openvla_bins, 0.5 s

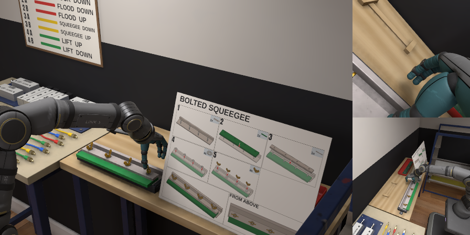R -66 123 1359, 2 89 45, 59 -37 71, 58, tips 12 2 104, 17 72 106, 4 73 105. Base. Camera 784, -2 -89 -45

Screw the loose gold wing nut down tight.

144 133 118 128 128 128 158 128 131 128 128 128 128 128 128 128 128 128 128
